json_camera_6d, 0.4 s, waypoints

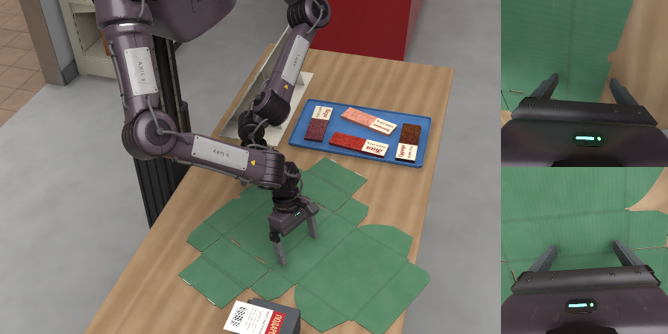R 119 198 1507, 22 85 47, -69 48 -54, 110. L 25 58 1663, 11 77 63, -77 -33 54, 100. Base. Camera 1168, -5 -75 -66
{"right": {"position": [0.119, 0.198, 1.507], "rotation": [0.687, 0.208, -0.696, -0.692, 0.479, -0.540], "gripper": 0.110}, "left": {"position": [0.025, 0.058, 1.663], "rotation": [-0.628, 0.544, -0.556, -0.770, -0.333, 0.544], "gripper": 0.100}, "base": [0.000, 0.000, 0.000]}

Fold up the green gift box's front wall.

{"right": {"position": [0.113, 0.201, 1.513], "rotation": [0.701, 0.210, -0.681, -0.685, 0.463, -0.562], "gripper": 0.110}, "left": {"position": [0.032, 0.068, 1.663], "rotation": [-0.630, 0.546, -0.552, -0.768, -0.334, 0.546], "gripper": 0.100}, "base": [0.000, 0.000, 0.000]}
